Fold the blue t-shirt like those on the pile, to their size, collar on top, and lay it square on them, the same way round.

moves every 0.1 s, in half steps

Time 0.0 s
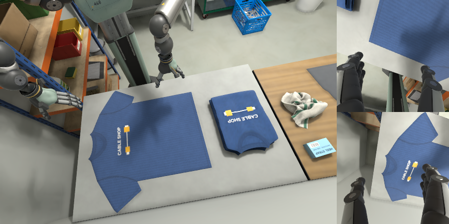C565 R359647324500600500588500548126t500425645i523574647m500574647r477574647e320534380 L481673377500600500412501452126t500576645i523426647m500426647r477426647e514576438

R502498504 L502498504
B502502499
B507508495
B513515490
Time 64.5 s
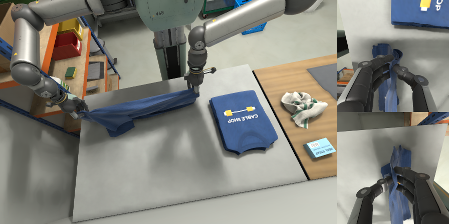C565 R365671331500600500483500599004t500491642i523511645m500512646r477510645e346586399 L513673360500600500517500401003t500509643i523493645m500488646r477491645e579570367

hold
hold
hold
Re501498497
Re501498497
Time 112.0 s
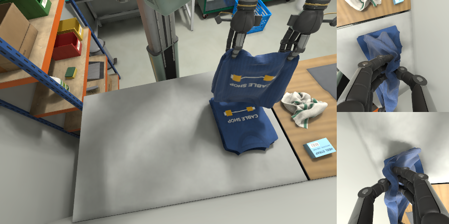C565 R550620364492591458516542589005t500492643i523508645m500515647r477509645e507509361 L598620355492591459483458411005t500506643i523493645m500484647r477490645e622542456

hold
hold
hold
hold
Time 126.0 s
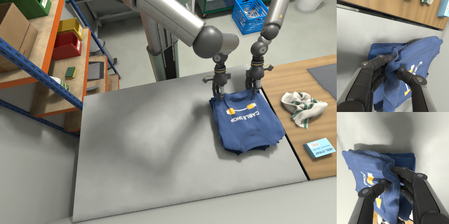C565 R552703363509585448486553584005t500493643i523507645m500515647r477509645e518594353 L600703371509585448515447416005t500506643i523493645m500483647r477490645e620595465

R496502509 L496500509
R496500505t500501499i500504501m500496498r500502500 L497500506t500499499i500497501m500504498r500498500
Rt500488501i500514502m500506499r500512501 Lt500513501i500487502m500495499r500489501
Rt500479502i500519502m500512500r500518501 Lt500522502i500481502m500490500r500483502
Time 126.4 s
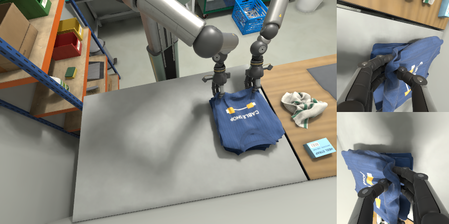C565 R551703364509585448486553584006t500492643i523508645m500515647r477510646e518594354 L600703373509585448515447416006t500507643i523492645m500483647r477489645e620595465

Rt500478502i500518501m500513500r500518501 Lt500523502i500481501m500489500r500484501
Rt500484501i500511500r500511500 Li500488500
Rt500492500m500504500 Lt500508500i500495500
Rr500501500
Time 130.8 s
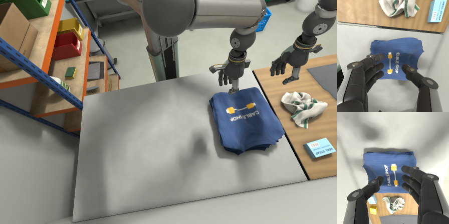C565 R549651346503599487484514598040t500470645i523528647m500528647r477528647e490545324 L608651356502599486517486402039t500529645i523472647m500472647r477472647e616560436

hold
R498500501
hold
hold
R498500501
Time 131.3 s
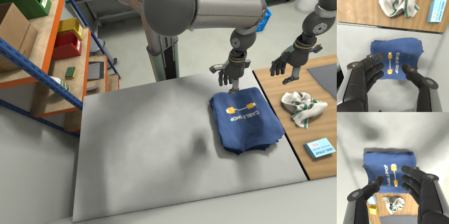C565 R549651346503599487483514598040t500470645i523528647m500528647r477528647e490546324 L608651356502599486517486402039t500529645i523472647m500472647r477472647e616560436

hold
hold
R498498501 L499498503
hold
B503501496
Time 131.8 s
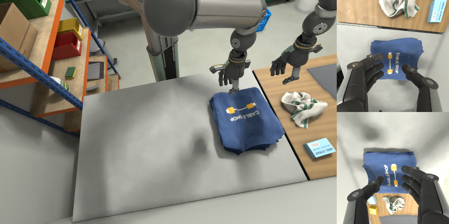C565 R549652346503599487484514598040t500470645i523528647m500528647r477528647e490546325 L608651356502599486517486402039t500529645i523472647m500472647r477472647e616560436

B511505483
B522509466
B532513452
B538515444
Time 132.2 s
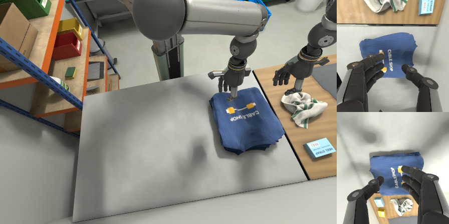C565 R546651334501599486495514599040t500470645i523528647m500528647r477528647e487546320 L606651337501599486506486401039t500529645i523472647m500472647r477472647e622560419

B540516441
B538514444
B531512453
B521508467
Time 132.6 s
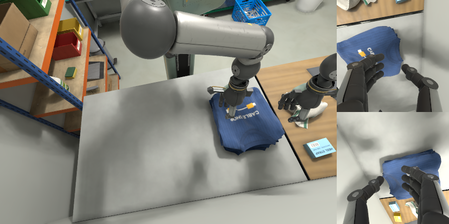C565 R543652317499599487509513599040t500470645i523528647m500528647r477528647e480546313 L603652312498599486491486401039t500529645i523472647m500472647r477472647e631560388

B509504485
hold
hold
hold
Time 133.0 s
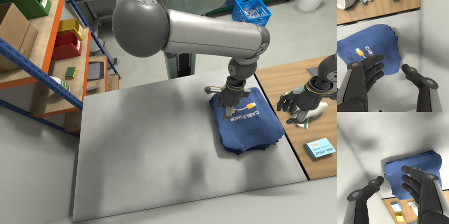C565 R540651317499599486512514598040t500470645i523528647m500528647r477528647e478545312 L600651309498599486488486402039t500529645i523472647m500472647r477472647e631560383

hold
hold
hold
hold
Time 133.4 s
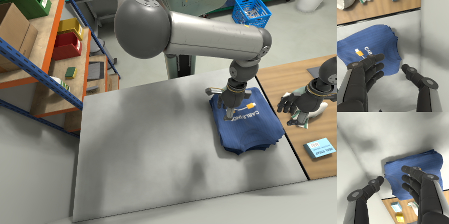C565 R541652315499599487512513598040t500470645i523528647m500528647r477528647e479546312 L601652308498599486489486402039t500529645i523472647m500472647r477472647e631560383

hold
hold
R496502500500496500500t500499500i500501500m500501500r500501500 L510500510t500501500i500499500m500499500r500499500
R495510496503494501500t500496500i500505500m500505500r500504500 L523506513502500499500t500505500i500495500m500496500r500496500
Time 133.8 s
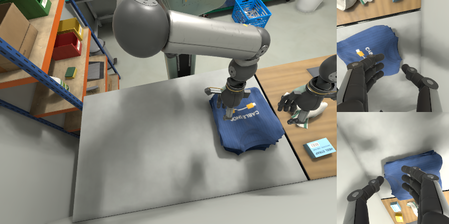C565 R540652315499599487510513599041t500470645i523528647m500528647r477528647e478546312 L602652310499599486489486402040t500530645i523472647m500472647r477472647e632560384

R494514494503492501500t500495500r500505500 L531510515503498501500m500495500r500495500
R493514495502490499500 L532512517503498501500
R491516496502488499500 L534512520502498499500
R489520497503488501500i500501500 L535514522502498499500
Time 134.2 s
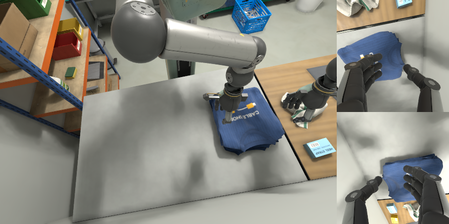C565 R539656314500599488503512599049t500466645i523532647m500532647r477532647e476548311 L609654313499599488490488401048t500534645i523468647m500467647r477467647e635561387

R491522496503488501500i500501500 L535516522504500498500t500501500i500499500
R493524495503486501500 L539520522504498498500
R492524493503486501500 L538524520
R490528494504486500500 L539526522503498501500
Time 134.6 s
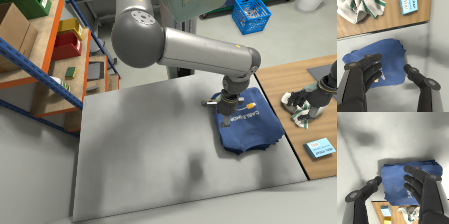C565 R537662312500600491492509599050t500466645i523533647m500533647r477533647e475551310 L618660318499600490491490401049t500534645i523467647m500467647r477467647e638564391

R491532496504484500500 L537526521504498500500
R493532495503484501500 L534530520504498498500
R493532495503484501500 L531532519504498498500
R491536496504484500500 L531534519504498498500
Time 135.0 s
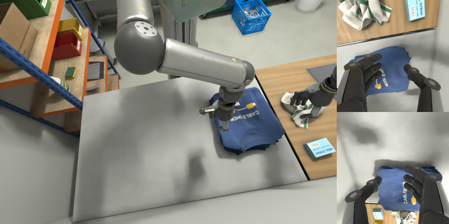C565 R536669311500600494479506598050t500466645i523533647m500533647r477533647e475555310 L626667322500600494492494400049t500534645i523467647m500467647r477467647e640567393

R493536495504484500500 L527536515504498498500
R493538495504484500500e509518500 L525538516
R495538496503488501500e512522500 L518538513503498501500
R495540498502490499500e502536499 L518540513504498500500
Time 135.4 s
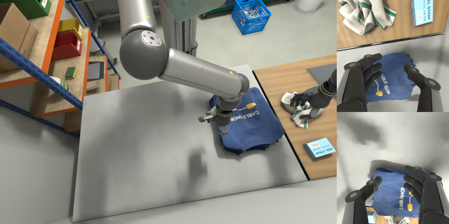C565 R535679309500600497469503595050t500466645i523533647m500533647r477533647e476560310 L632676325500600496494496400049t500534645i523467647m500467647r477467647e640571394

R495544498502492499500e497550499 L516544512
R495544496502494499500e503546501 L513544511502500499500
R494548497503494501500 L509552513503500501500
R496546497503494501500 L508552511
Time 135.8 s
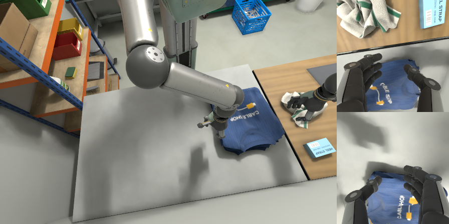C565 R534689308500600499464501593050t500466645i523533647m500533647r477533647e476569310 L635687327500600499494499400049t500534645i523467647m500467647r477467647e638577393

R497544499502496499500 L508552510502500499500
R498544501500496500500e508542507 L504552507
R498544501500496500500e505548509 L499546503500500500500
R496544502 L497544504
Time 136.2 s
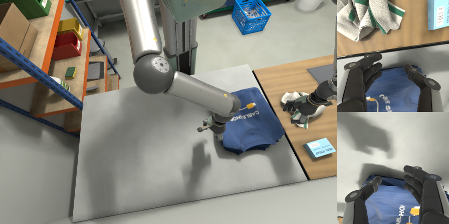C565 R534698308500600500461500592050t500466645i523533647m500533647r477533647e477578311 L637697328500600500494500400049t500534645i523467647m500467647r477467647e635583390

R499542503 L496544502500500500500
R499540503 L496542502
R499538503 L498538501
R498534501 L499536503
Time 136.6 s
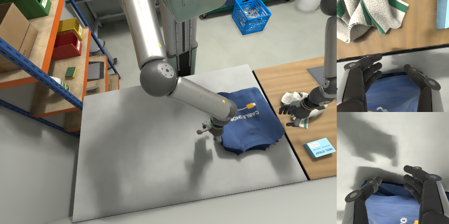C565 R534708308500600500461500592050t500466645i523533647m500533647r477533647e480584313 L636708328500600500494500400049t500534645i523467647m500467647r477467647e630590388

R498530501 L496532502
R498526501 L497526504
R498514501e501520506 L499512503
hold
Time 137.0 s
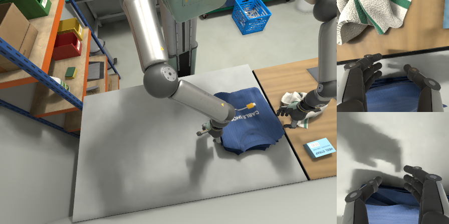C565 R534713308500600500461500592050t500466645i523533647m500533647r477533647e481589315 L636713328500600500494500400049t500534645i523467647m500467647r477467647e627594387

hold
hold
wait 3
R499496503
hold
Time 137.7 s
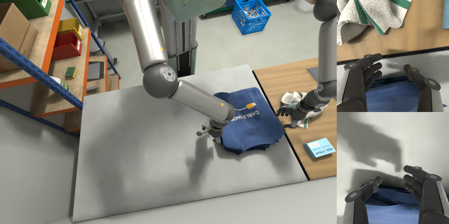C565 R534713308500600500461500592050t500466645i523533647m500533647r477533647e480589315 L636713328500600500494500400049t500534645i523467647m500467647r477467647e627594387

hold
hold
R501502502 L495498503
R504504503 L492500502500498500500
R504504503 L491500500
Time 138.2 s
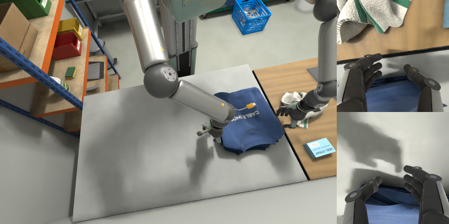C565 R535713308500600500461500592050t500466645i523533647m500533647r477533647e481590315 L636713328500600500495500400049t500534645i523467647m500467647r477467647e627594387

R505504502 L489498501
R506506503 L489498501
R507506505 L489498501500498500500
R507504505 L487498500
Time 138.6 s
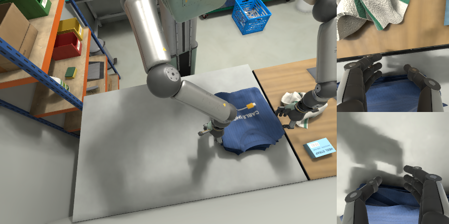C565 R537715308500600500461500592050t500466645i523533647m500533647r477533647e483591316 L634714328500600500496500400049t500534645i523467647m500467647r477467647e626594386

R508500502 L485498501
R508498502 L485498501
R509498504 L487496500
R512496505 L484494500
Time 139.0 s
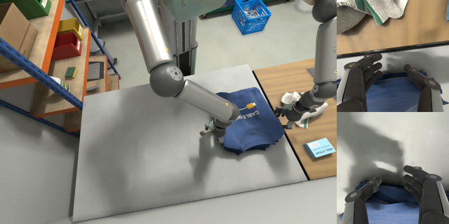C565 R539715309500600500461500592050t500466645i523533647m500533647r477533647e485592317 L631714327500600500496500400049t500534645i523467647m500467647r477467647e626594386

R511492503 L483494498
R511490503 L484494500
R511492503 L482494501
R511492503 L482492501
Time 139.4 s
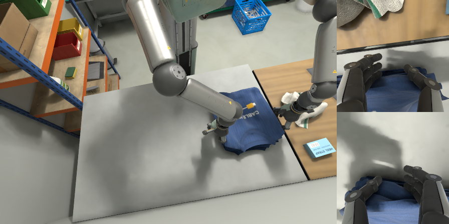C565 R542714309500600500461500592050t500466645i523533647m500533647r477533647e487591317 L628713327500600500496500400049t500534645i523467647m500467647r477467647e626594386

R509490504 L482492501
R509490504 L485492501
R512490505 L485494501
R512490505 L487492500
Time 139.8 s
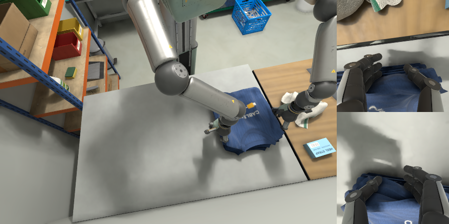C565 R544712310500600500461500592050t500466645i523533647m500533647r477534647e489591317 L625712326500600500496500400049t500534645i523467647m500467647r477467647e626593386

R512488505 L484492500
R515488506 L481492499
R516486505 L478490498r500502500
R519486506501502497500r500496499 L476488497r500504499
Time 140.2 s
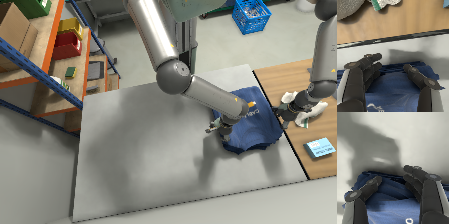C565 R545711310499600499460500592050t500466645i523533647m500533647r477537647e490590317 L624710326501600500495500400049t500534645i523467647m500467647r477462647e627592386

R520486507r500494499 L473488496r500507499
R522486506r500492499 L472490495r500509499
R524486507r500491499 L469490494r500511499
R525486509r500490499 L469490494r500513498
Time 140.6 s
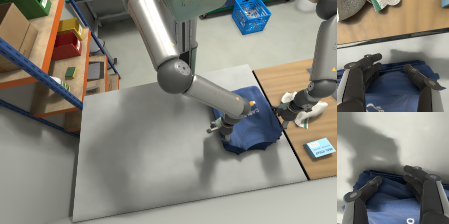C565 R545710310498600499460500592050t500466645i523533647m500533647r477538647e491589317 L624709326502600500494500400049t500534645i523467647m500467647r477459647e627591386

R520488507r500490499 L475492496
R498496501r500499500 L496494502r500503500
Rr500503500 L496496502500498500500
Lr500498501
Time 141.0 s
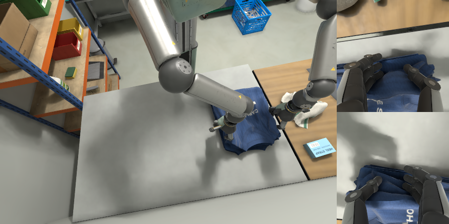C565 R549708311500600500461500592050t500466645i523533647m500533647r477530646e491589318 L620708325500600500496500400049t500534645i523467647m500467647r477470646e627591385

hold
L498498501r500498500
Lr500498500
Lr500498500
Lr500498500
hold
Lr500498500
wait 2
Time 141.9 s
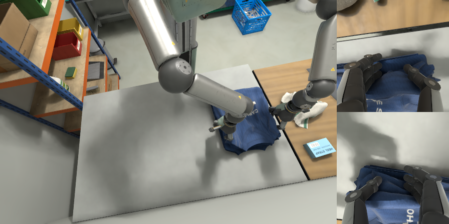C565 R549708311500600500461500592050t500466645i523533647m500533647r477532646e491589318 L620708325500600500496500400049t500534645i523467647m500467647r477467647e627591385

R486498499 L509496504
R474498498 L521496505
R469496497 L526494506r500501500
R469492497 L526494506
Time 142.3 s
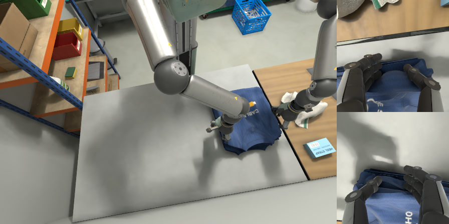C565 R545708310500600500461500592050t500466645i523533647m500533647r477533646e487588316 L623708326500600500496500400049t500534645i523467647m500467647r477466646e628591386

R470490496 L526492506
R474490498 L524490507
R479488500 L521486509
R485484501500502500500 L514484508500498500500
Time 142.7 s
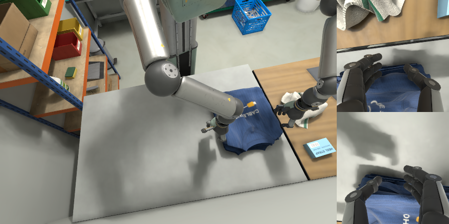C565 R539706309500600500461500592050t500466645i523533647m500533647r477533646e482586314 L629706327500600500496500400049t500534645i523467647m500467647r477467647e630589388

R489476501500504500500 L511478508
R489470501 L511472508500498500500
R490464503500502500500 L508464507500496500500
R492458502500504500500 L507460508500496500500e512474505
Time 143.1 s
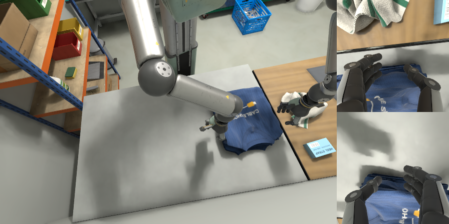C565 R538701309500600500463500593050t500466645i523533647m500533647r477533646e478582312 L632701328500600500497500400049t500534645i523467647m500467647r477467647e633586390

R490454503 L506454506
R492454502500502500500t500498500i500502500m500502500r500502500 L506454506500496500500t500502500i500498500m500498500r500498500
R493458504500504500500t500495500i500505500m500505500r500506500e494472494 L502456504t500506500i500495500m500495500r500495500
R496456505500504500500t500491500i500508500m500509500r500509500 L502456504500496500500t500509500i500492500m500492500r500492500
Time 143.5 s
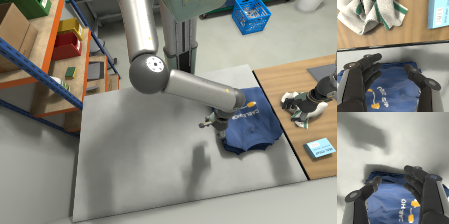C565 R536691309500600500466500594051t500465645i523534647m500533647r477533646e475576310 L633692329500600499500499400050t500535645i523466647m500466647r477466647e637580393

R495460507500504500500t500489500i500511500m500511500r500511500 L498458505500496500500t500511500i500489500m500489500r500489500
R496460509500504500500t500488500i500512500m500512500r500512500 L496460505500496500500t500512500i500488500m500488500r500488500
R497460511498504501500t500487500i500512500m500512500r500512500 L496460505499496498500t500513500i500488500m500488500r500488500
R497460511497504499500t500487500i500512500m500512500r500512500 L494460506499496498500t500513500i500488500m500488500r500488500
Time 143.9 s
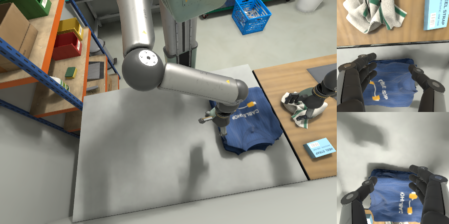C565 R536681311500600499469501595077t500453645i523547647m500547647r477547646e473570309 L633682329500600499504499400076t500547645i523453647m500453647r477453647e640575395

R500460512499504498500t500487500i500512500m500512500r500512500 L494458510500496500500t500513500i500488500m500488500r500488500
R500460512500504500500t500486500i500512500m500512500r500512500 L491460509498496501500t500514500i500488500m500488500r500488500
R500462513500504500500t500487500i500512500m500512500r500512500 L491460509t500513500i500488500m500488500r500488500
R503462514498506501500t500488500i500512500m500512499r500511500 L491460512500496500500t500512500i500488500m500488500r500488500
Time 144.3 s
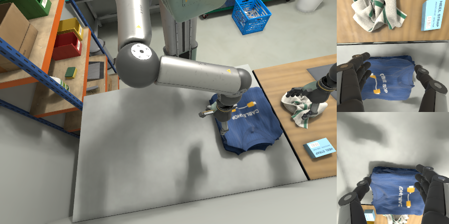C565 R536673313501600498472502596106t500438645i523561647m500561647r477561647e471566309 L632673331500600498506498400105t500562645i523439647m500439647r477439647e643571399

R504464516t500487500i500512500m500512499r500511500 L489462513500496500500t500513500i500491500m500488500r500488500
R504464516499504498500t500492500i500509499 L488464511497496499500t500508501i500492500r500491500
R504462516499504498500i500505500m500506500r500506500 L486462512i500494500m500495500
R502464517498504501500t500497499 L485464515500496500500t500503500
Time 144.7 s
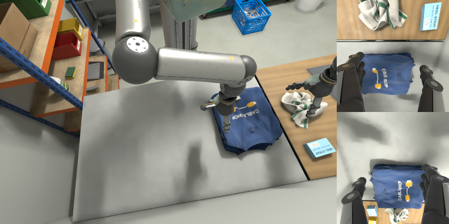C565 R537666316501600497475503597126t500427645i523573647m500573646r477572647e471562309 L630667333501600497509497400126t500573646i523428647m500427647r477427647e645567402

R507466517498504501500r500501500 L484464513500496500500t500502499e503480505
R507468517499504498500t500498500e513476502 L484466513500496500500e505470504
R508468519499504498500e515464503 L483466514e500466504
R508468519e519458506 L480466513498498501500e498464501
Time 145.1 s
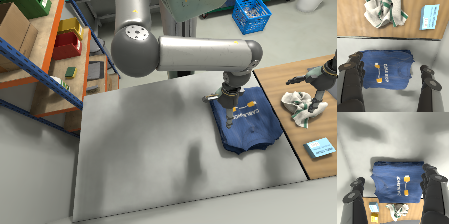C565 R539658320501600496478504598126t500425645i523574647m500575647r477574647e473556309 L627659335501600496512496401126t500575645i523425647m500426647r477426647e647561404

R506472519500504500500e517472507 L481472515500496500500e499466498
R507472517e515480506 L482470512e500472500
R507474517500502500500e517474507 L481472511500498500500e497476499
R509476516498502501500e521466509 L481474511500498500500e497472499
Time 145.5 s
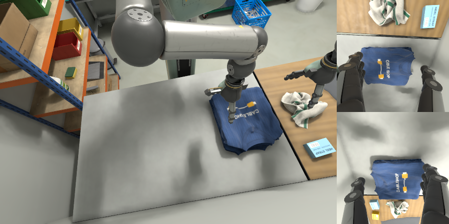C565 R541652323501600496480504598126t500424645i523574647m500574647r477574647e476549311 L623653338501600496514496401126t500575645i523425647m500426647r477426647e647555405

R509478516498504501500e518472508 L482476510499498498500e497476499
R507478517 L482478510497498499500e498486501
R506480515499502498500 L483480511500498500500
R505484513499502498500 L484482509500498500500
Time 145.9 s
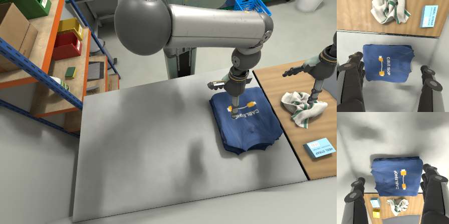C565 R544648327501600495482505598126t500425645i523574647m500574647r477574647e479545312 L620648340501600494516494401126t500575645i523425647m500426647r477426647e647550406

R501492506 L489490504
R499496503
hold
hold
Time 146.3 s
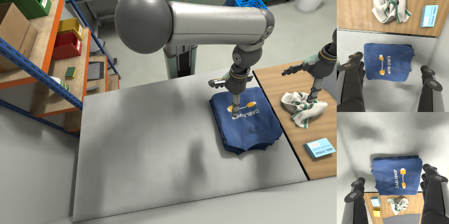C565 R544646328501600495483505598126t500425645i523574647m500574647r477574647e480544312 L618646340501600495517494402126t500575645i523425647m500426647r477426647e647550407

hold
hold
L496496502
hold
hold
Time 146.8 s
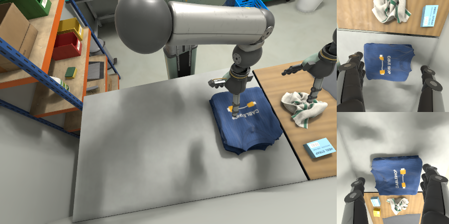C565 R544646328501600495483505598126t500425645i523574647m500574647r477574647e480544312 L618646340501600495516494402126t500575645i523425647m500426647r477426647e647550407

L496498502
hold
hold
hold
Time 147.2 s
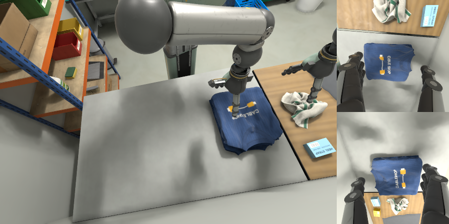C565 R544646328501600495483505598126t500425645i523574647m500574647r477574647e480544312 L618646340501600495516494402126t500575645i523425647m500426647r477426647e647550407

hold
hold
